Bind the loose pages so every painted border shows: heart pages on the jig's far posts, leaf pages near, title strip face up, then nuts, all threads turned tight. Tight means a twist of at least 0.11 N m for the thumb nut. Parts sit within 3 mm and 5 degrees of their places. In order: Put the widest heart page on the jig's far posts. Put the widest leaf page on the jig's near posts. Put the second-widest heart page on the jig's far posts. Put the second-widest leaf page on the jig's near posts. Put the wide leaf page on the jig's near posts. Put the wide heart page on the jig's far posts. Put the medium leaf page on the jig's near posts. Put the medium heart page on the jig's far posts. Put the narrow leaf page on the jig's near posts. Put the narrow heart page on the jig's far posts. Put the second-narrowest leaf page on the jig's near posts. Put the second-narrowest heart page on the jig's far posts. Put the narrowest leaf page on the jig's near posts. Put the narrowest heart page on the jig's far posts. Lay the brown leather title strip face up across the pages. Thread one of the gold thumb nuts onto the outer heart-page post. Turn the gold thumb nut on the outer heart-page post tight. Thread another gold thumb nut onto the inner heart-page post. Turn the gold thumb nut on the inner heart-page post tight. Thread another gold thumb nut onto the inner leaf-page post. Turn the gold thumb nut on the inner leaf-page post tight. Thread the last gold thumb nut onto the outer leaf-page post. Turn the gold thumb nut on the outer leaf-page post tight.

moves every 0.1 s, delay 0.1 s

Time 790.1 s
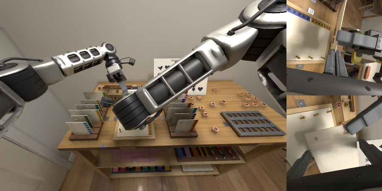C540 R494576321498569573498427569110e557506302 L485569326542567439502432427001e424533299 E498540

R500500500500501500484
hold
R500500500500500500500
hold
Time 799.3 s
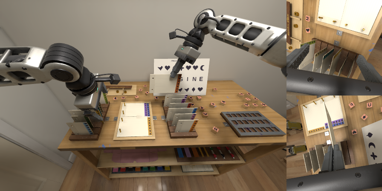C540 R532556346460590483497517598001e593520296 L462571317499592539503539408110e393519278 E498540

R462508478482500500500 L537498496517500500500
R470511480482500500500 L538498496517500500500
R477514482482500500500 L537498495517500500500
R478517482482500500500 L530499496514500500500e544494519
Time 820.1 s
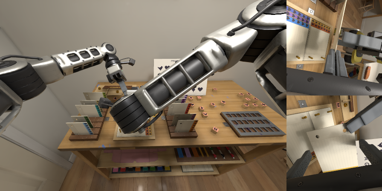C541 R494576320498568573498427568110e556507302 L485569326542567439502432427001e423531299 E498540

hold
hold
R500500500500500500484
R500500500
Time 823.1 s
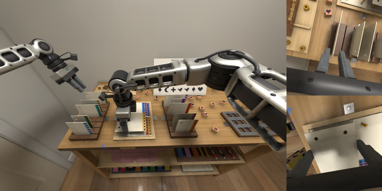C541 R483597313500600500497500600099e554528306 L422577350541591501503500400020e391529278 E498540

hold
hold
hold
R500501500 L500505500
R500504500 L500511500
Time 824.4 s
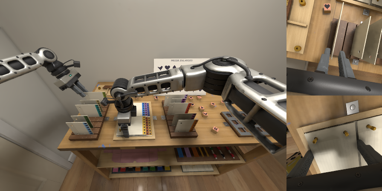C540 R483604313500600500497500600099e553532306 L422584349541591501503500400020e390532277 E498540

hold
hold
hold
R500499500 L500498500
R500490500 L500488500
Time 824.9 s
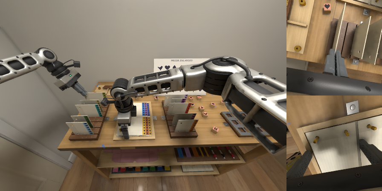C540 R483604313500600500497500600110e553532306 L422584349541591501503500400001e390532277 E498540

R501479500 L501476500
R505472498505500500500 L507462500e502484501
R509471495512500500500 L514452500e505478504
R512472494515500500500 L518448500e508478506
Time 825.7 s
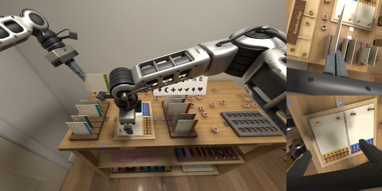C540 R489584311499596528497472596110e560516305 L434556347541591496503495400001e395520281 E498540

R509481500516500500500 L551505478482500499500
R506483503517500500500 L547508479481500499500
R505485505517500500500 L543511481481500499500
R503488507516500500500e490485494 L538516482481500499500
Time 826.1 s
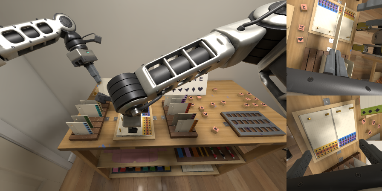C540 R493576310498586552498448586110e560507302 L456558338541586471503467406001e404521289 E498540

R502489508516500500500 L536518483482500499500
R500491506514500500500 L539518483482500499500
R500493504509500500500 L543517484484500499500e529515515
R501497503505500500500 L538513487488500500500e526510512
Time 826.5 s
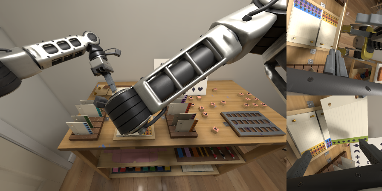C540 R494571313498571570498430571110e556502300 L473565330542575448503442418001e415527296 E498540

R501499501 L527508491492500500500e518506506
L514504495496500499500e509503503
Le502503501
hold
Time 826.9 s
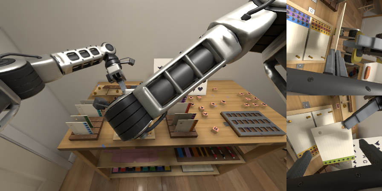C541 R494570314498568573498427568110e555501300 L485569326542567439502432427001e423530299 E498540

hold
hold
hold
R500504504
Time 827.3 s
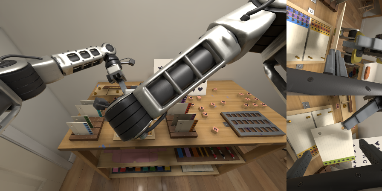C540 R494570314498568573498427568110e555501300 L485569326543567439502432427001e423531299 E498540

R500509509
R500512512499501500500
R500513514
R499511512
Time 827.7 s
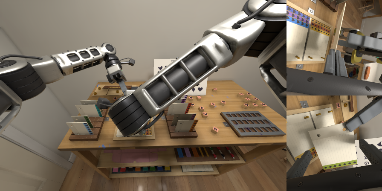C540 R494574318499568573499427568110e555503301 L485569326543567439502432427001e423531299 E498540

R500509508
R500504504
hold
hold
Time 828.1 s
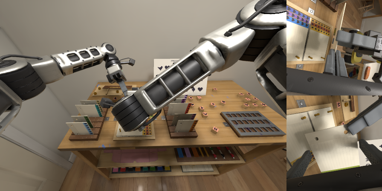C540 R494577321499568573499427568110e555506302 L485569326543567439502432427001e423531299 E498540

R500500500500500500484
hold
hold
hold
L500499500500500500519
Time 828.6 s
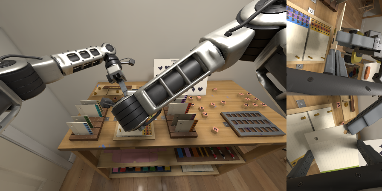C540 R494577321499568573499427568099e555506302 L485569326543567439502432427001e423531299 E498540

hold
hold
hold
L499499501
L489494506
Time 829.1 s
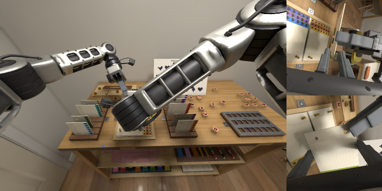C540 R494577321499569573499427569099e555506302 L485569326543567439502432427020e423531299 E498540

L478488511501500501500
L467487512504501502500
L462490508507502504500
L464497500511502507500e473485488
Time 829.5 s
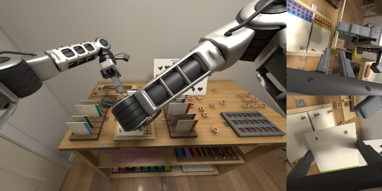C540 R494577321499569573499427569099e555506302 L479566329542568440502433426020e422529298 E498540

R500500500499500500500 L470503493515503509540e466484482
R497504498495500500500 L473507490516504509540e467488481
R495508497490500500500 L473507490515504509540e470491481
R493512496485500500500 L473507490515503509540e471492479
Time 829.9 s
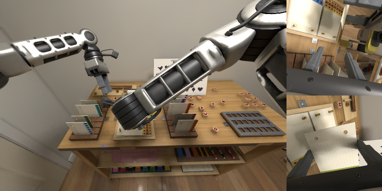C540 R494578321499571571499429571099e556506302 L462565328530584455506451413061e408523292 E498540

R492514495482500500500 L473507490515503509536e472492477
R491515494481500499500 L473506490515504509500
R490515494481499500500 L473505491516504509500
R491515493481499500500 L473506491516503509500
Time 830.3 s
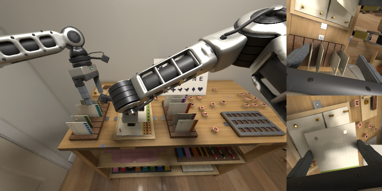C540 R491582319499585553498447584099e557511303 L452568324517594472507471405110e396519282 E498540

R491514493481500500500 L475505491515503508500
R491514494481500500500 L479504493511503507500
R491514494481500500500 L485503495508502505500
R492515493482500500500 L493502497504501503500
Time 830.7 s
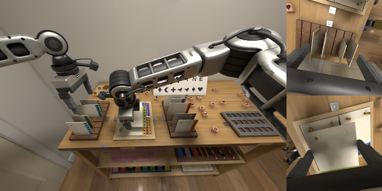C540 R486590316499597523498477597099e556518305 L439570320503600496503496400110e387520271 E498540

R492516493484500500500 L498500499
R496514497490500500500
R499511499
R500506500 L500500500
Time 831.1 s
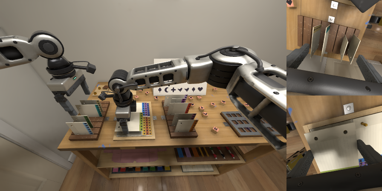C541 R483596313500600500497500600099e554526306 L437571319500600500503500400110e385520269 E498540

R500502500
hold
hold
R500501501500499499500
R501503501
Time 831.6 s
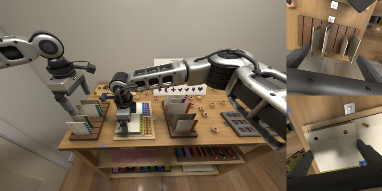C540 R483598313500600500497500600099e553527306 L437571319500600500503500400110e386520269 E498540

R501507501
R500509500
R500511500
R500511500500500500511
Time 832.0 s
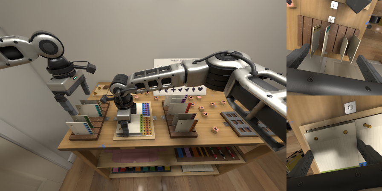C540 R483601314500600500496500600099e553529306 L437571319500600500503500400110e385520269 E498540

R500507500
hold
R500501500
hold
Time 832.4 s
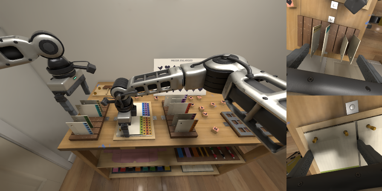C540 R483604314500600500496500600099e552530306 L437571319500600500503500400110e386520269 E498540

hold
R500499500
R500489500
R502478500
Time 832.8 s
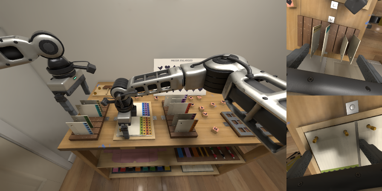C540 R483603314500600500496500600110e553530306 L437571319500600500503500400110e386520269 E498540

R512469501
R523464501500500500460
R531462501500500500460
R535464501500500500460
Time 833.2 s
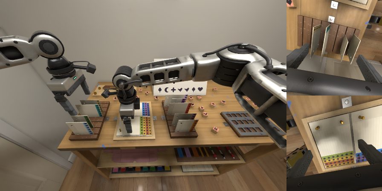C540 R489591314500600500497500600090e559523306 L437571319500600500503500400110e386520269 E498540

R537468504499501502460
R539473509499501503470e543487488
R541483517500500506500
R541493523500500508500
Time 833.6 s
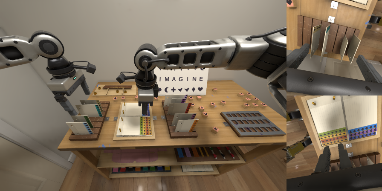C540 R505577316497600500497500600020e577516302 L437571319500600500503500400110e385520269 E498540

R541498527499500510500
R540498528499500510500
R540499528499500510500
R540499528500500510500
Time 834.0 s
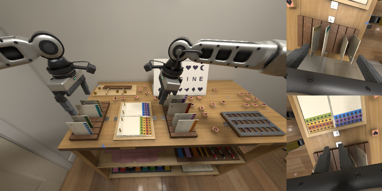C540 R523574327483599500497500600020e596521294 L437571319500600500503500400110e385520269 E498540

R540499528500500510500
R540500527500500510500
R540501526500500510500
R540503523500500509500
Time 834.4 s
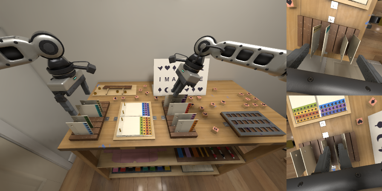C540 R540574340468595499497500600020e607526287 L437571319500600500503500400110e385520269 E498540

R533507514500500505500e509504491
R524509505
R513506501
hold
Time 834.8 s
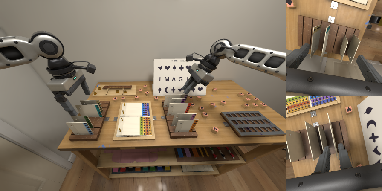C540 R555577346459591499497500600020e611529283 L437571319500600500503500400110e385520269 E498540

R500500500500500500500
hold
R500501500
R500506500
R500511500
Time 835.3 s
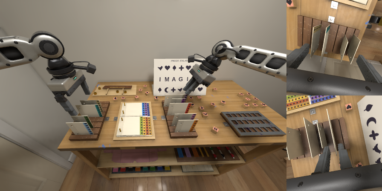C540 R556577346459591499497500600020e612530283 L437571319500600500503500400110e386520269 E498540

R500514500
R500514500
R500511498
R500507497
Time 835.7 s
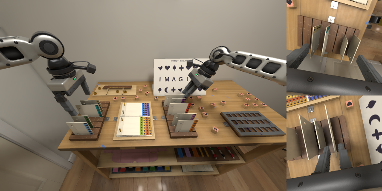C540 R556583346459591499497500600020e612532283 L437571319500600500503500400110e386520269 E498540

R500503497
hold
hold
R500500500500500500480
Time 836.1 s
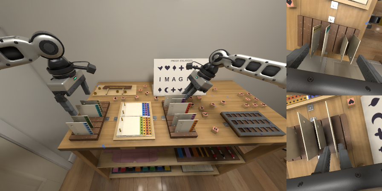C540 R556585345459591499497500600020e612532282 L437571319500600500503500400110e385520269 E498540

hold
hold
hold
R500498500
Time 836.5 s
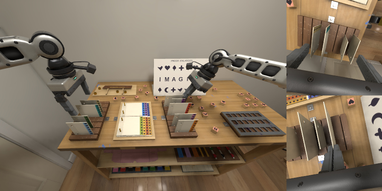C540 R556585345459591499497500600001e612532282 L437571319500600500503500400110e386520269 E498540

R500488500
R498476500 L502500500501500500500
R493463500 L510500499505500500500
R487453500 L520500498510500500500
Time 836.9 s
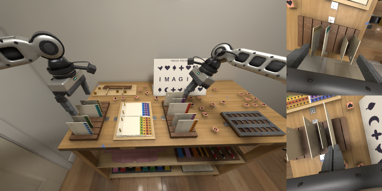C540 R555577345459591499497500600001e612531282 L438571319500600501503501400110e385520269 E498540

R484449499 L529500497514500500500
R480453498498500500500e487478510 L535500496516500500500e508493508
R469471493492500500500 L538500496517500500500
R457490487486500500500 L538500497517500500500
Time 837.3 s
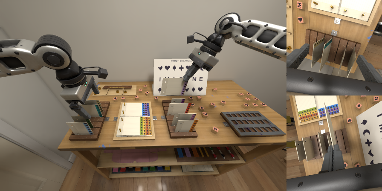C540 R547557344459591497497502600001e608523286 L452571318499597523503523403110e387519272 E498540

R451502484482500500500 L538500497517500500500
R451505483482500499500 L538499496517500500500
R457507484482500499500 L538499495517500500500
R463509486482500500500 L538499495517500500500e539489527
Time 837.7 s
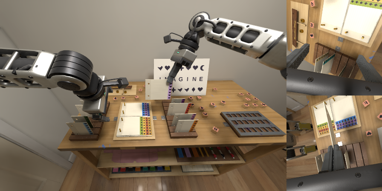C540 R529557338460589476497525597001e595521295 L467571316499590545502545411110e396516281 E498540

R471512489482500500500 L538498496518500500500e546489527
R476515490482500500500 L537498496517500501500e548495527
R473518488482500500500 L530499496513500500500e543499520
R468519486483500500500 L521499497510500500500
